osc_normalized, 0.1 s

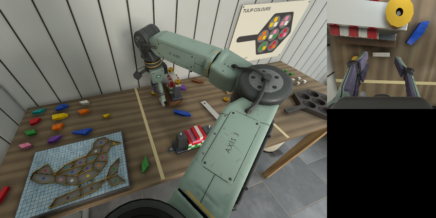R 735 -167 61, 1 -16 -99, -100 -4 0, 62. Base. Camera 233 -24 485, 67 -21 -71, -30 -95 0

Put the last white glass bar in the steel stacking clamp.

[-0.001, 0.000, -0.061, 0.000, 0.000, 0.000, -0.03, 0.000, 0.000, 0.000]
